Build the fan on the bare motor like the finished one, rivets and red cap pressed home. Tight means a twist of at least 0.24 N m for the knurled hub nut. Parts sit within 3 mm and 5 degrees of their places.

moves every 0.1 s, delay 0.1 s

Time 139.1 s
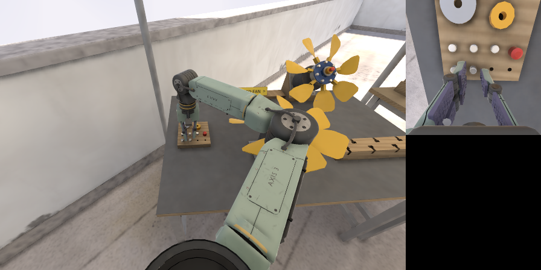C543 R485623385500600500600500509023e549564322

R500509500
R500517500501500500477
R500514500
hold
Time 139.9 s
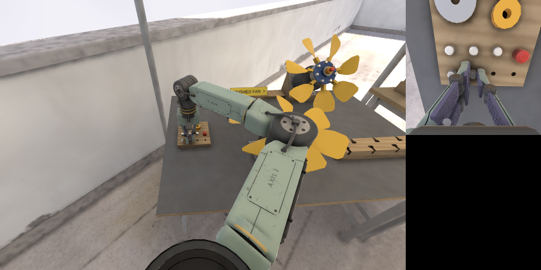C543 R485628385500600501600500509010e550567322

hold
hold
hold
R500488500
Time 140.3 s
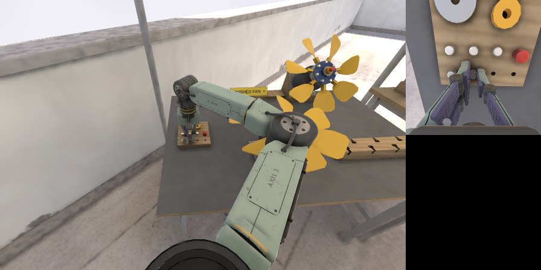C543 R485627385500600501600500509010e550567322

R502473500500501500500
R508457500500504500500
R515448499500508500500
R526447498499511500500
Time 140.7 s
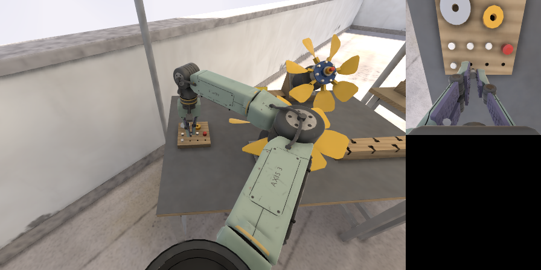C543 R487614385500600501600500505010e550562321

R537450497499514500500
R546458497500515500500
R551463497500516500500
R554469496499517500500
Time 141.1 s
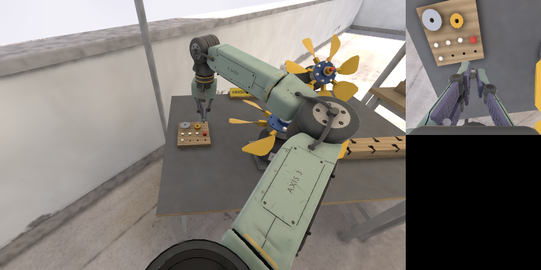C543 R503594383500600501599501485010e556552313

R555474496499518499500
R556478496500519499500
R557479497500519499500
R560481496500519500500e511489479
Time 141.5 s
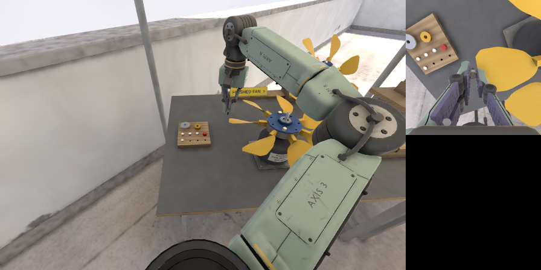C543 R527583381500600500591500459010e563546303

R560483496500518500500
R559485496500517499500
R559487496500517499500
R562490496500517499500
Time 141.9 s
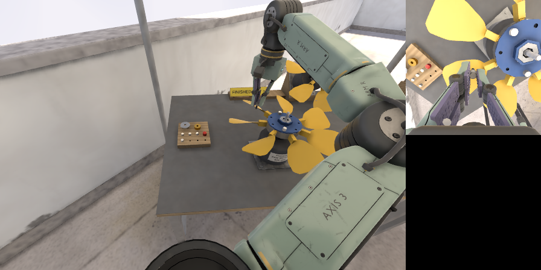C543 R552576380499600500577501436010e567543295

R561494496500515499500
R557505496500513499500
R551515496500511499500
R533522498500507499500
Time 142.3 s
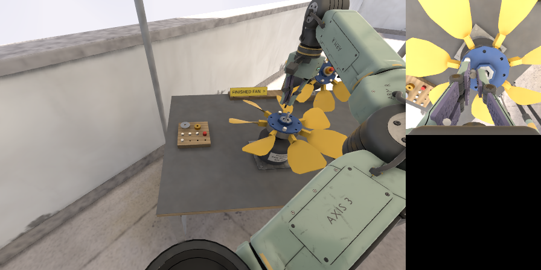C543 R578575378500600500561500421010e569543293

R512521500500503500500
R501513501500501499500
hold
R500501500500500500500
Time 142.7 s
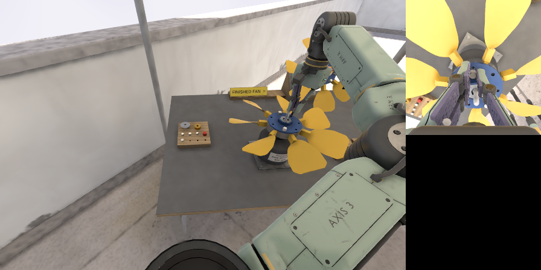C543 R583582377500600500558500418010e571547292

R500500500
hold
R499503500
R499506499
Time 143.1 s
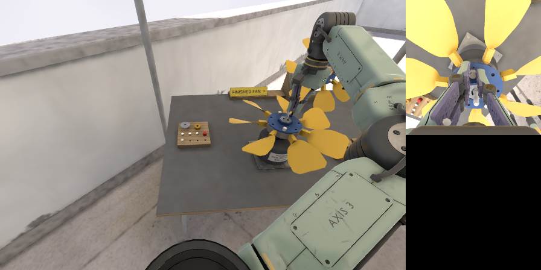C543 R583582377500600500557500418010e571547292

R500507499
R500507500
R499507500
R499509500
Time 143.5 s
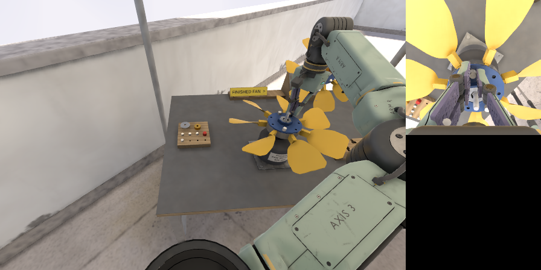C543 R583585377500600500557500418010e572548291

R500512500
R500514500
R499513500
R500514500
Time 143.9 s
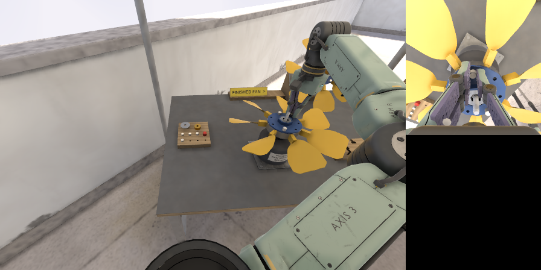C543 R583587378501600501557500418010e573549291

hold
R500511500
R500505500
R500501500
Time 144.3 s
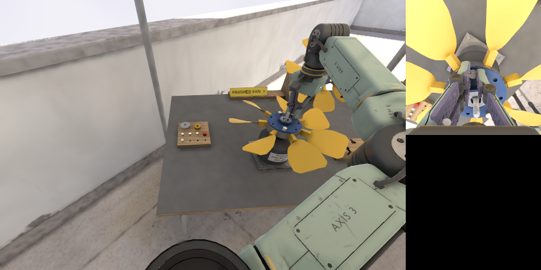C543 R583588378500600501558500418010e573550290

R500499500
R500498500
R500497500
hold
hold
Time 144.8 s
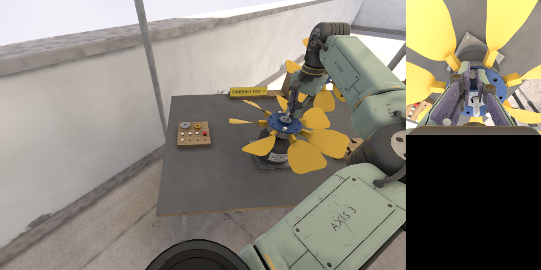C543 R583588377500600500558500418009e573549290

hold
R500499500
R500500500500500500510
hold
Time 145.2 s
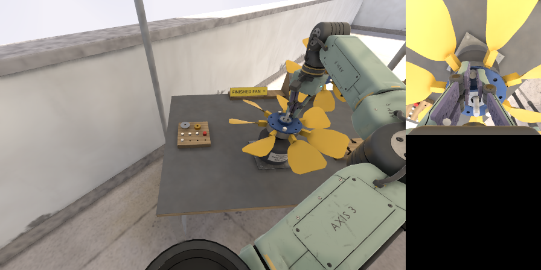C543 R583588377500600500558500418009e573549290

hold
hold
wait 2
R500500500
R500498500
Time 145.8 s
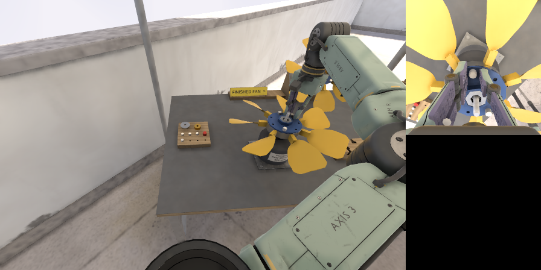C543 R583587377500600500558500418020e573549290

R498485500500500500503
R494472500500499500500
R478466501500496500500
R460469503500492500500
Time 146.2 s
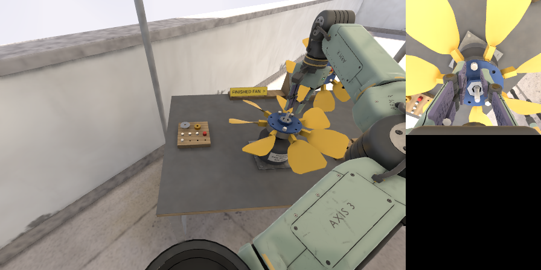C543 R581579377500600500558500419023e571546291

R446481504500489500500
R438496504500487500500
R437508504500486500500
R437514504499486501500
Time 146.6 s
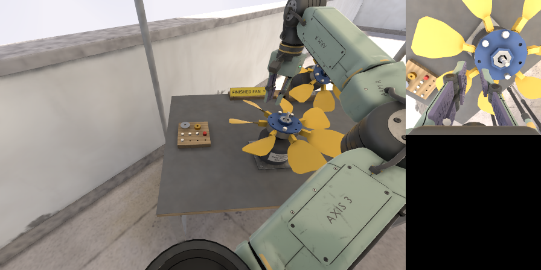C543 R562573379500600501569500428023e568542293

R438518504499485501500e493504513
R439520504500484501500e492504515
R439521503500484501500
R440522503500484501500
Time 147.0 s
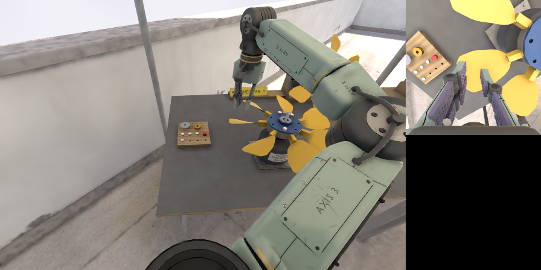C543 R532581381500600500585500447023e565543299

R441523504500484500500
R442524504500484500500
R444526504500485501500
R443529503500485501500
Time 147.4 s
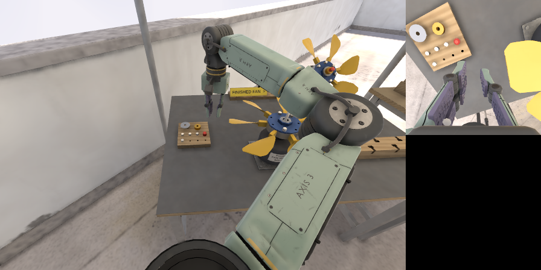C543 R507591382501600500595499469023e558547308

R445533503500486501500
R448538503500486500500
R457543503501488500500
R464547502501489501500
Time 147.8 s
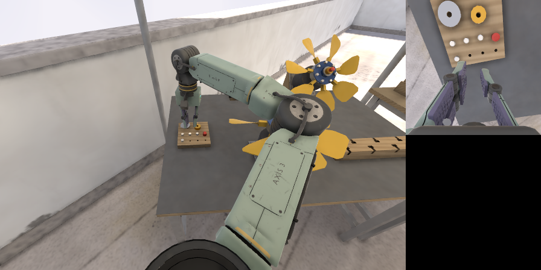C543 R484606384501600499599499489023e549554319

R478543501500493501500
R490533501500496501500
R498516501
R500505500
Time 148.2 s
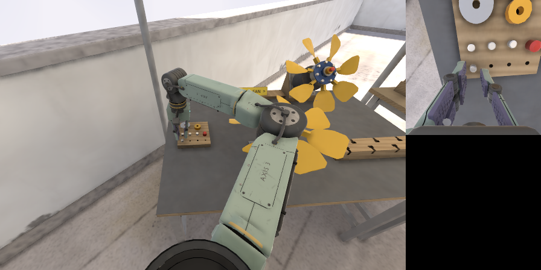C543 R476622384500600500600500498023e544562325

hold
hold
R501510500
R501518500500500500477
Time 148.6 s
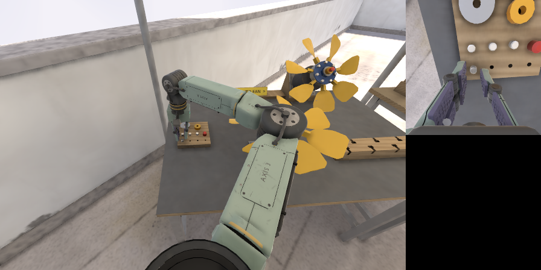C543 R476623384500600500600500498023e544563325

R501514500
R500505500
hold
hold
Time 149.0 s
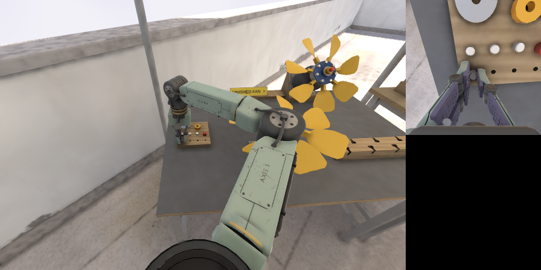C543 R476628384500600500600500498011e545566325

hold
hold
hold
hold
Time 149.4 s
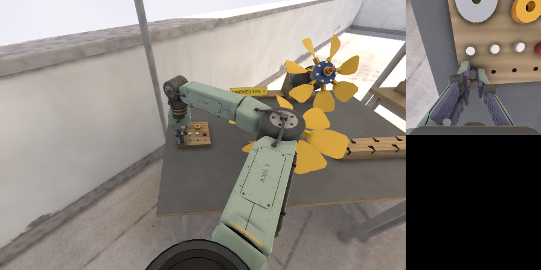C543 R476628384500600500600500498010e545566325

hold
R500487500
R501472500
R507457498500503499500
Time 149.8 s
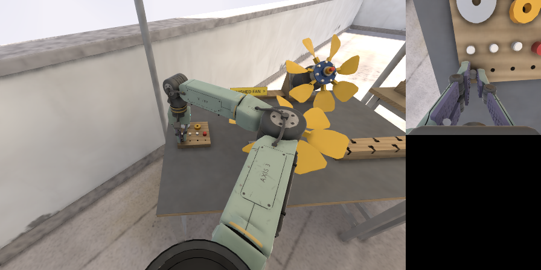C543 R476624384500600500600500498010e545565325

R515448497500506499500
R526445495500508500500
R537448492500510500500
R545456490499512500500
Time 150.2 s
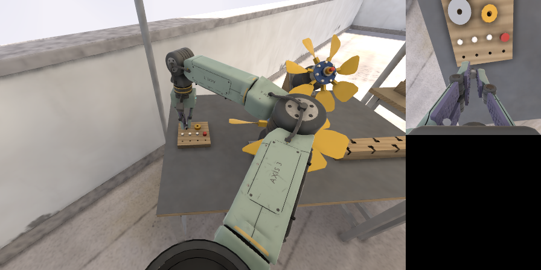C543 R484603382500600501599500489010e547554321

R551461490499513500500
R554468490499513500500
R557472488499513500500
R559475487500514500500
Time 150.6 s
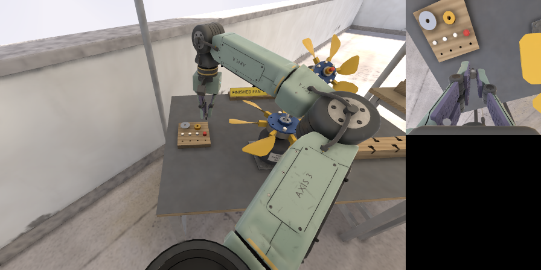C543 R506587378500600500596500471010e558547309

R560478488500514499500e521488466
R561481488499514499500
R560483488499513500500
R561486487500512500500
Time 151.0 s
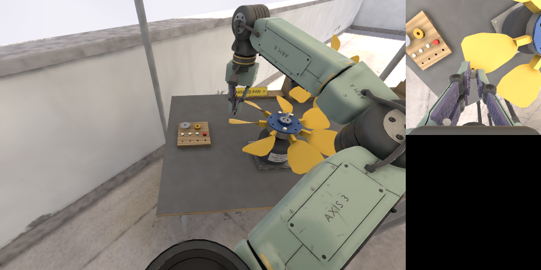C543 R531578372500600500588500452010e567542295

R562491487500511499500
R558503488500510499500
R549514490500509500500
R532521494
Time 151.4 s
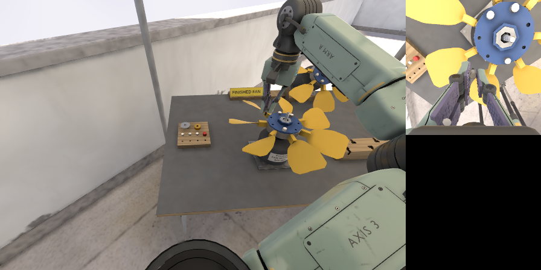C543 R556576367500600500579501439010e573543284

R513521497500502499500
R502514499
R500505500
hold
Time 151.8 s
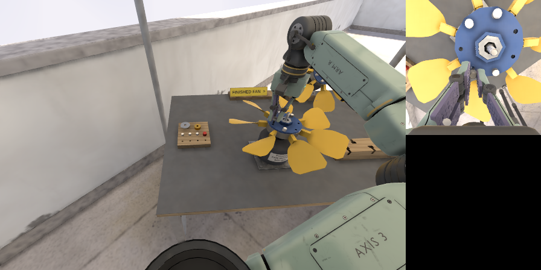C543 R562583366500600500577500436010e577547280

hold
R500503500
R500506500
R500507500
R500507500
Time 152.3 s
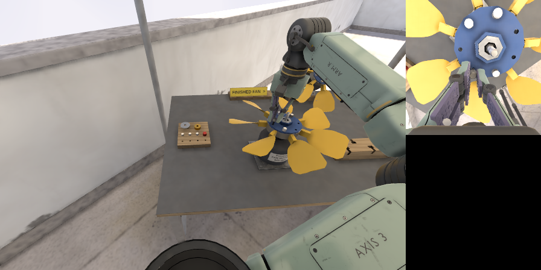C543 R562584366500600500577500436010e577548280

R500507500
R500509500
R500511501
R500511501
